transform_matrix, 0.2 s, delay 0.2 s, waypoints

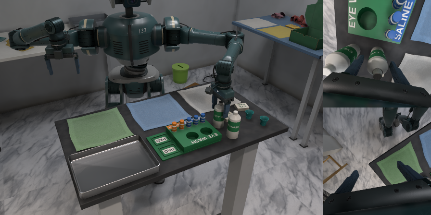R 289 -301 1025, 0 1 -100, 0 100 1, 110. L 464 384 884, -1 1 -100, -94 -35 1, 74. Base. Camera 1494 45 1575, -84 6 -54, 8 100 -1
right matrix: -1.000 0.000 -0.005 0.289 0.000 1.000 0.008 -0.301 0.005 0.008 -1.000 1.025; gripper: 0.110
left matrix: 0.352 -0.936 -0.011 0.464 -0.936 -0.352 0.010 0.384 -0.013 0.007 -1.000 0.884; gripper: 0.074
base: 0.000 0.000 0.000

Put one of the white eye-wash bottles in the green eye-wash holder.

right matrix: -1.000 0.001 0.000 0.290 0.001 1.000 0.001 -0.301 0.000 0.001 -1.000 1.026
left matrix: 0.350 -0.937 -0.008 0.464 -0.937 -0.350 0.014 0.384 -0.016 0.003 -1.000 0.884; gripper: 0.062
